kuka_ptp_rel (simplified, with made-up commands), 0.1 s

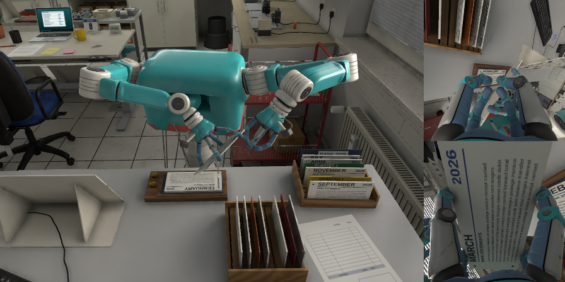R joints 111 24 -84 99 -101 37 96, 406 185 950, 21 69 -69, -92 -10 -38, 126, tips 0 -82 118, 82 0 117, 0 81 118, -83 0 117. L joints 101 95 -79 112 -52 64 19, 448 284 1024, 24 -51 -82, 90 -19 38, 15, tips 0 14 123, 14 0 123, 0 -14 123, -14 0 123. Torso joints 322. Base. Camera 1230 325 1583, -80 -17 -57, -19 98 -2

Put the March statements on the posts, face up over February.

R: PTP_REL {A1 1.48, A2 0.18, A3 0.19, A4 -0.10, A5 4.02, A6 4.55, A7 2.80}
L: PTP_REL {A1 0.08, A2 0.78, A3 -0.31, A4 0.80, A5 -2.56, A6 -1.97, A7 7.82}
L: GRIP(15.4)
